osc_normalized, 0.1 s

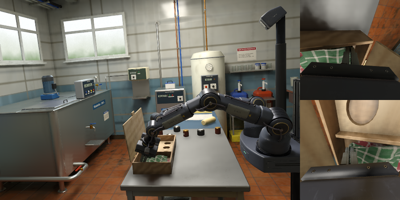R 739 65 904, 36 19 -91, -93 -2 -37, 2. L 737 178 904, 36 -20 -91, 93 2 37, 3. Base. Camera 468 1398 1433, 16 -98 -15, -99 -15 -8

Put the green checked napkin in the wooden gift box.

[-0.002, -0.001, 0.006, 0.000, 0.000, 0.000, 0.79, -0.003, 0.001, 0.006, -0.004, 0.003, 0.003, 0.77, 0.000, 0.000, 0.000]
